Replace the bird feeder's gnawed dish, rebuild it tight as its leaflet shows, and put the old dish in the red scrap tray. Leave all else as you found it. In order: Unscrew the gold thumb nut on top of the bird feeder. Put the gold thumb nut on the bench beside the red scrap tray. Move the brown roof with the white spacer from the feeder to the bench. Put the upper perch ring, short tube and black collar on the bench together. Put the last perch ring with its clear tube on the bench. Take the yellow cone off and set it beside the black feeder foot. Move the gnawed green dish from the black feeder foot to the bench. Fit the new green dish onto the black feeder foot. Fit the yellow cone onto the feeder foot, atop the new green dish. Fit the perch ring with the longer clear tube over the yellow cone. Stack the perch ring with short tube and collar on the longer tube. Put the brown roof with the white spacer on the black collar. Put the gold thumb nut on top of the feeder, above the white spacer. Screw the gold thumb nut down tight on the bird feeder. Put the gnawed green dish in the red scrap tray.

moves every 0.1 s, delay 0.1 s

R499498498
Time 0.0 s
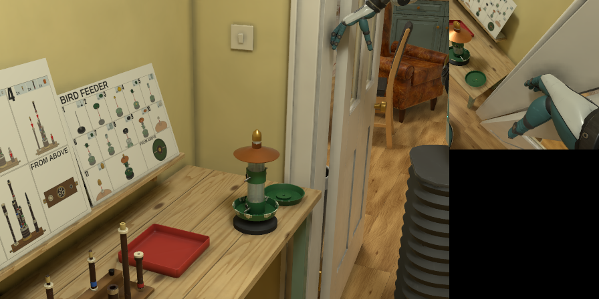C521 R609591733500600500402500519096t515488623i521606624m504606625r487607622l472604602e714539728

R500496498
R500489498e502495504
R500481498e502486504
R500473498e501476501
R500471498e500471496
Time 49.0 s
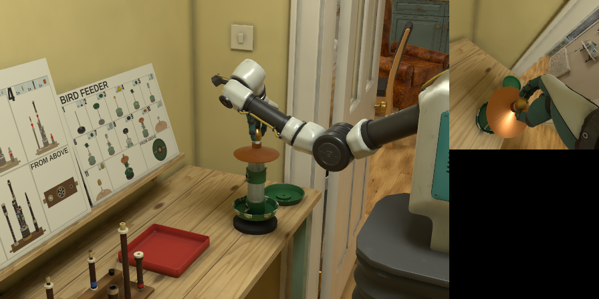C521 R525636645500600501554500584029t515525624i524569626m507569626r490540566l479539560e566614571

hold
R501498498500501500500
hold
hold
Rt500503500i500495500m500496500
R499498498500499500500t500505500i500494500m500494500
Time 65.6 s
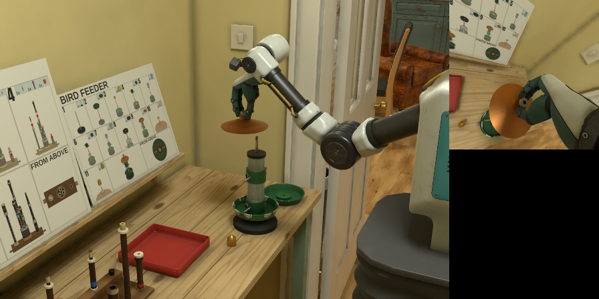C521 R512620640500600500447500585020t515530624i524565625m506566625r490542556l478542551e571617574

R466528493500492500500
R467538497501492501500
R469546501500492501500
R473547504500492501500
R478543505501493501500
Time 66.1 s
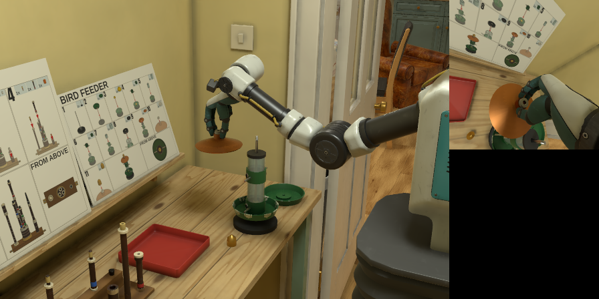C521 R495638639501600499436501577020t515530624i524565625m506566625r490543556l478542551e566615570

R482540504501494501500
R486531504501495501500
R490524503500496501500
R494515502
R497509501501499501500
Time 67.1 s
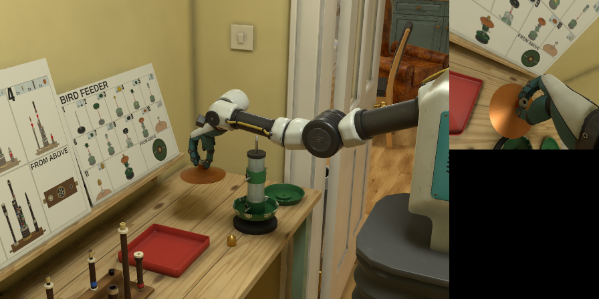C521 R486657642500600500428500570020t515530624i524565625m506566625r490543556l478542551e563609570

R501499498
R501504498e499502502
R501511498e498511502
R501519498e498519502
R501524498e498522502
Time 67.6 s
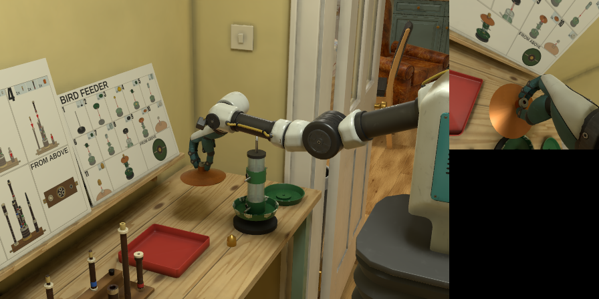C521 R486661642500600500428500570020t515530624i524565625m506566625r490543556l478542551e563614570

R500520499500500500500t502510497e499521502
R501518499e499522502
R501516498e499524502
R501518498e499524502
R500516499500500500500e499523502
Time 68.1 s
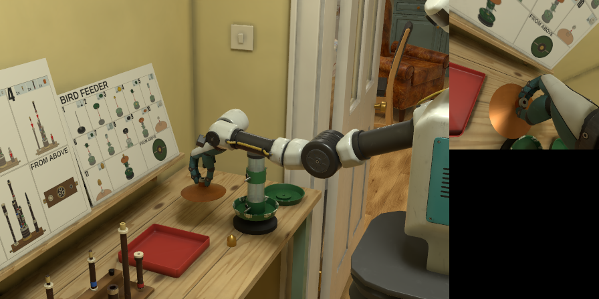C521 R486673642500600500428500570020t516530624i524565625m506565625r490543556l478542551e563626570

R501518499e499526502
R501518499e499528502
R501521498e500528502
R501519498t500510498e499527502
R501518498e499527502
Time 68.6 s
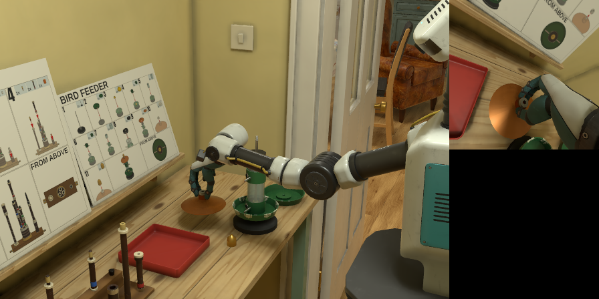C521 R486685642500600500428500570020t516530624i524565625m506565625r490543556l478542551e563641571

R501518499e499527502
R501519499e499527502
R501517499e499528502
R501514498e499528503
R501507498e499525503
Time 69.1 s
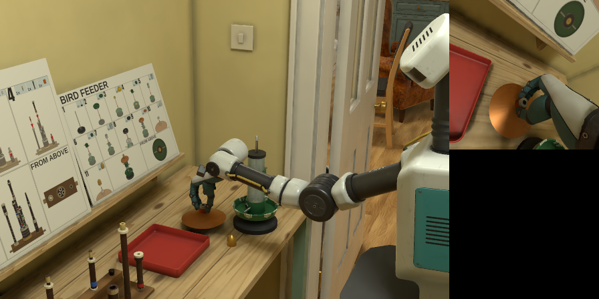C521 R486695642500600500428500570020t515530625i524565625m506565625r490543556l478542551e563656571

hold
R500496499
hold
hold
hold
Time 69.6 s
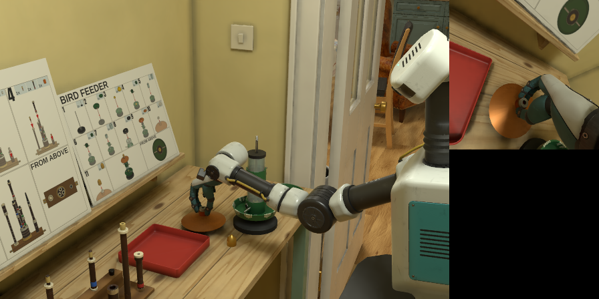C521 R486696642500600500428500570020t515530625i524565625m506565625r490543556l478542551e563659572

hold
R501501498500500501500
R501503498
R502506498501500501500
R501506499501500501500
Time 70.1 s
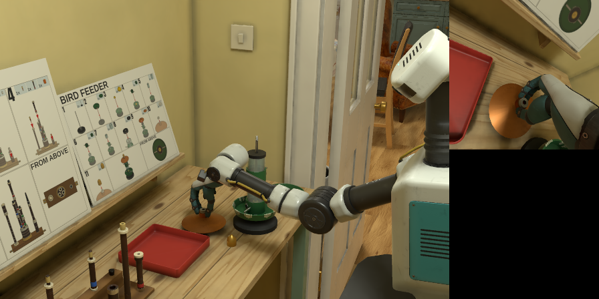C521 R486697642499600500428500570020t515530625i524565625m506565625r490543556l478542551e563661572

R501506498
R501504499500500501500
hold
hold
Rt499510497
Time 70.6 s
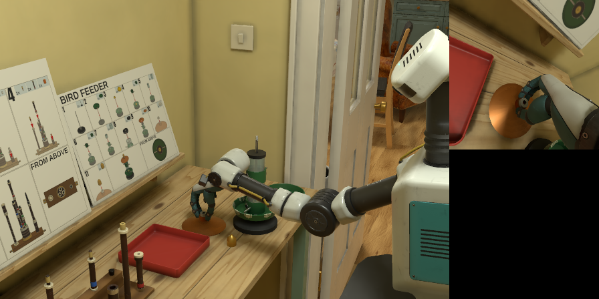C521 R486700642498600500428498570020t515530624i524564625m506565625r490543556l478542551e564662571

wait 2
R501500498t500505499i499497499m500497499
Rt501500500i500500501m500499500
Rt500498500i500502500m500502500
R501499498t500496500i500504500m500504500
R501495498t500489500i500510499m500511500r500499502l500499501
R501488499t500478500i500524499m500523500r500500504l500500503
R501478499t500475500i500525500m500524500r500499503l500499504
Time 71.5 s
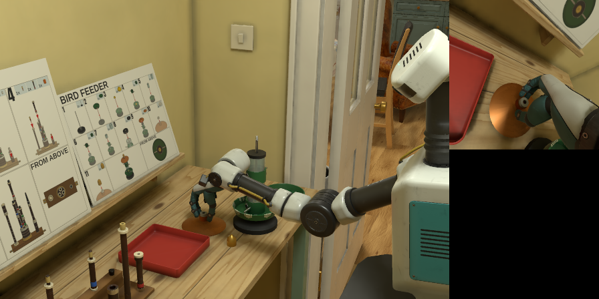C521 R487699641498600500428498570046t515517625i524578625m506579626r490542558l478541552e564662571

R501470499r500498506
R501466499i500506500m500506500r500498505l501497504
R501467499r500499505l501498503
R501475498r500500502l501499503
R501482499r500500502
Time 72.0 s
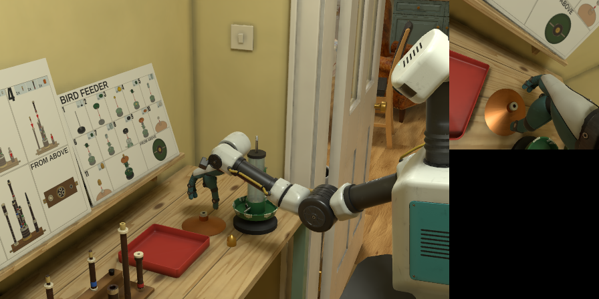C521 R487685641497600500428498570080t515499625i524594625m506594625r490540565l479539558e563658573

R501492499
R501495499l500500501
hold
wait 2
R500495499
R500487499501500501500e500488500
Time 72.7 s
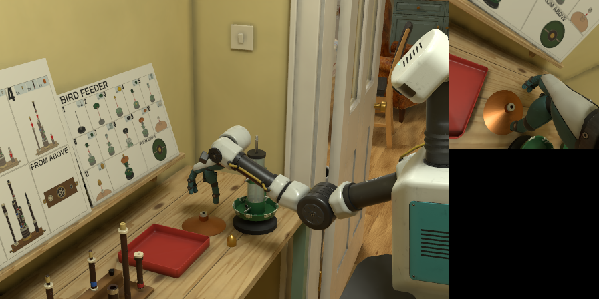C521 R487683641498600500428498570080t515499625i524594625m506594626r490540566l479539560e562658573

R500477499e501476499
R501469498e501467499
R501471497e500466499
R501475498e500468499
R500480499e501469499
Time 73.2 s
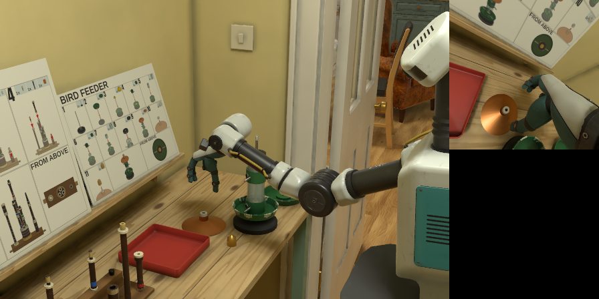C521 R487671641497600501428497570080t515499625i524594625m506594626r490540566l479539560e563644572

R500488499e501475499
R500496498e500487500
R501501498499500499500e501497501
hold
hold
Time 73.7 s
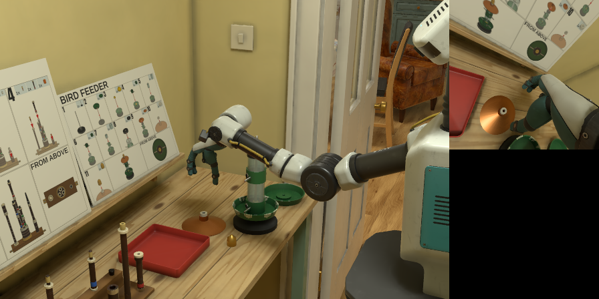C521 R487668641498600500428498570080t515499625i524594625m506594626r490540566l479539560e563638572

hold
R503494498500501501500
R505491498500502502500
R509484497499503503500
R513477497498504504500
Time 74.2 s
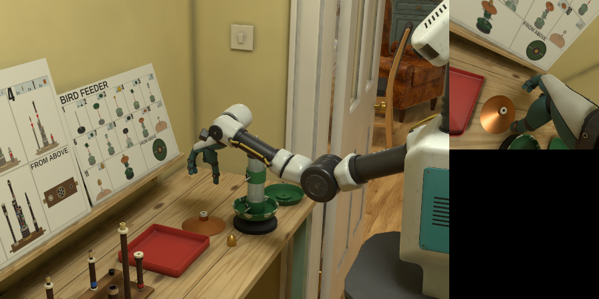C521 R488666641496600500430497571080t515499625i524594625m506594626r490540566l479539560e564640572

R518469497497506506500
R523463497496508507500
R528457496495510509500
R533454497494512510500
R537455497493513512500
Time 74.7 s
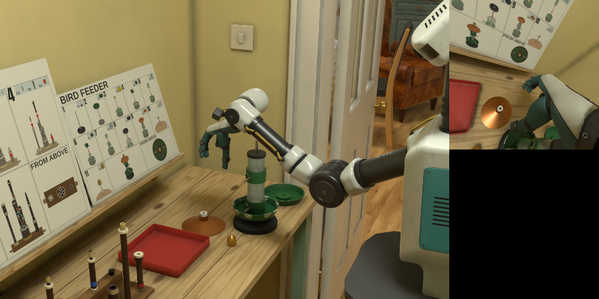C521 R498649640483598495441493580080t515499625i524594625m506594626r490540566l479539560e572645577

R539460498493513512500
R541466500492513512500
R542475503492513512500
R543486505493513512500
R543497506493513512500
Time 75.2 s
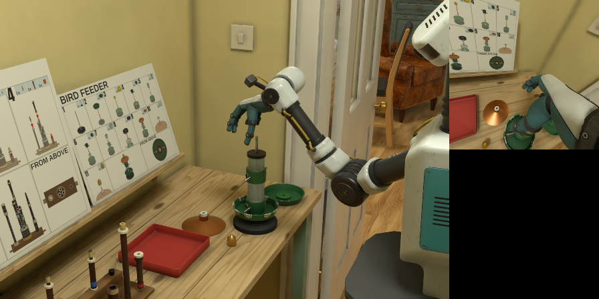C521 R517633640461591491462493592080t515499625i524594625m506594626r490540566l479539560e594648588

R542510508494512511500
R540520510494511510500
R534528510495510509500
R527531508495509508500
R516530504496506506500
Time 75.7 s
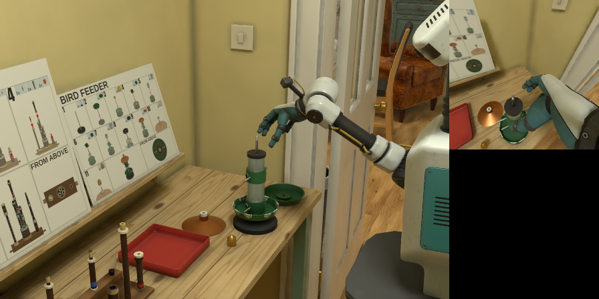C521 R536642645443582493483497598080t515499625i524594625m506594626r490540566l479539560e638640597

R506525502497504505500
R498518501
R496511500
R496504499
hold
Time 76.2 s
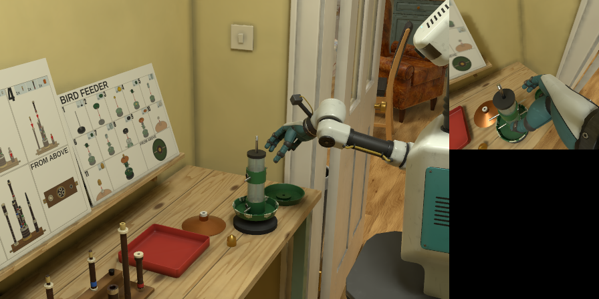C521 R538652646438578492488500599080t515499625i524594625m506594626r490540566l479539560e642642595

hold
hold
R498501499t500502500i500498500m500499500
R496504499t500511501i499494501m500495500r500500498l500501499
R491509498t500504501i500497501m500498500r500500499l501500500
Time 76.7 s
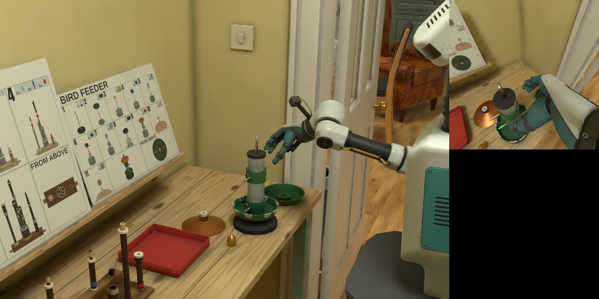C521 R537653646438578493488500599075t515502625i524592626m506593626r490540566l479539559e640645594

R488514498t500513500i499493500m500493499r500500498l500500498
R483519497t500495499i500502499m500501500r500500501l500500501
R482521496t500494499l500500501
R483519496
R487515497
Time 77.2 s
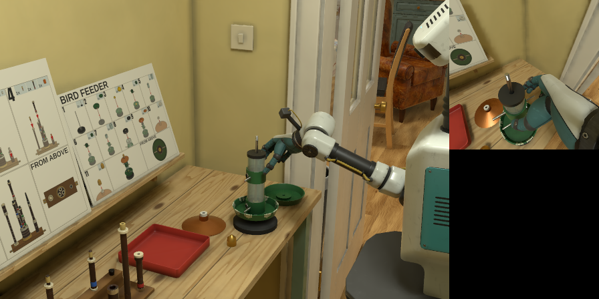C521 R529663646439578492487500599075t515502625i524592625m506592626r490540566l479539560e626658585

R492509498
R495506498
R498502498
hold
hold
